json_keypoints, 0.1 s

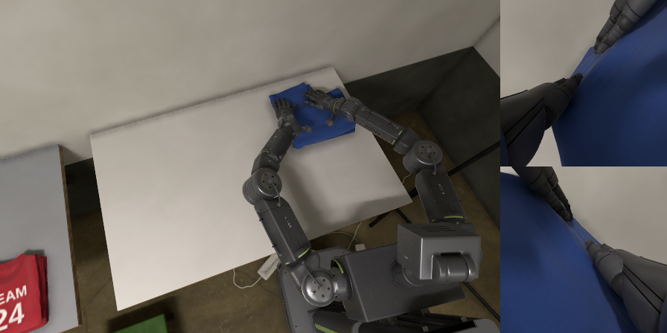R 741 -38 11, 19 9 -98, 89 41 21, 25, tips 47 87 62, 23 121 81, 4 128 87, -15 121 82, -34 103 71. L 722 107 11, 20 -3 -98, -97 16 -20, 24, tips 47 -87 63, 23 -120 82, 4 -128 86, -15 -122 82, -34 -103 72. Base. Camera 87 400 1080, 39 -9 -92, -21 -98 1
{"right": {"points": [718.1, -48.1, 128.0, 720.8, -46.8, 6.0, 760.6, -28.6, 15.2], "thumb": [46.5, 87.0, 62.1], "index": [22.8, 120.5, 80.7], "middle": [3.6, 128.0, 86.7], "ring": [-14.7, 121.3, 82.4], "little": [-33.6, 103.1, 71.3]}, "left": {"points": [698.3, 110.2, 128.4, 700.6, 110.4, 6.4, 743.2, 103.4, 15.2], "thumb": [46.7, -87.1, 62.7], "index": [22.7, -119.5, 82.2], "middle": [4.1, -127.9, 86.5], "ring": [-14.9, -121.9, 81.7], "little": [-33.8, -103.1, 71.5]}, "base": [0.0, 0.0, 0.000]}

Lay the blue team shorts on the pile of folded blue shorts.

{"right": {"points": [717.8, -48.2, 128.4, 720.9, -46.9, 6.8, 757.2, -30.3, 14.7], "thumb": [46.5, 86.9, 62.2], "index": [22.9, 120.3, 81.0], "middle": [4.5, 120.3, 94.3], "ring": [-14.6, 120.7, 82.8], "little": [-33.5, 102.7, 71.7]}, "left": {"points": [698.8, 109.8, 126.3, 701.0, 109.9, 4.5, 741.3, 103.2, 12.3], "thumb": [47.0, -86.9, 63.0], "index": [22.7, -119.4, 83.3], "middle": [4.1, -123.9, 90.5], "ring": [-14.9, -121.7, 82.0], "little": [-33.8, -103.1, 71.6]}}
